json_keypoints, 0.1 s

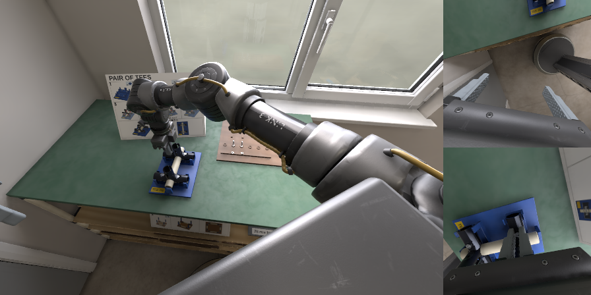R 626 -29 76, 0 0 -100, 82 -57 0, 9. L 420 291 334, 0 0 -100, -87 -50 0, 110. Base. Camera 120 -32 655, 57 -27 -77, -43 -90 0
{"right": {"points": [626.4, -28.6, 196.0, 614.0, -20.4, 76.1, 638.1, -37.0, 76.0]}, "left": {"points": [420.1, 290.9, 453.5, 364.1, 258.1, 333.5, 476.8, 323.0, 333.6]}, "base": [0.0, 0.0, 0.000]}

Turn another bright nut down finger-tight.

{"right": {"points": [628.0, -30.3, 195.9, 618.1, -15.4, 75.9, 637.3, -45.2, 75.9]}, "left": {"points": [419.9, 290.7, 453.6, 364.0, 257.9, 333.5, 476.6, 322.8, 333.7]}}
